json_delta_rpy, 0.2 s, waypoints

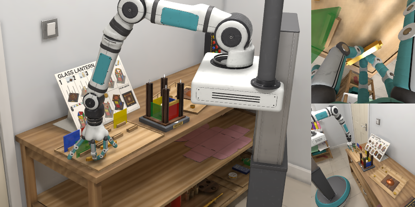R 581 -20 29, 0 0 -100, -69 72 0, 7, tips 0 -12 145, 102 -33 138, 6 10 145, -6 10 145, -102 -33 138. Base. Camera -44 1577 988, 21 -90 -39, -97 -24 1

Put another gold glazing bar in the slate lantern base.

{"arm": {"position": {"x": -6.8, "y": -12.4, "z": 74.6}, "rotation": {"roll": -0.1, "pitch": 0.0, "yaw": 0.0}, "grip": 0.09, "thumb": {"thumb_x": 0.0, "thumb_y": 27.4, "thumb_z": -22.5}, "index": {"index_x": -2.6, "index_y": 0.9, "index_z": 2.3}, "middle": {"middle_x": -13.8, "middle_y": -22.2, "middle_z": -19.9}, "ring": {"ring_x": 13.8, "ring_y": -21.1, "ring_z": -18.9}, "little": {"little_x": 10.5, "little_y": 3.1, "little_z": 6.2}}, "base": {"forward": 0.1, "left": 0.6, "turn_left": 0.0}}
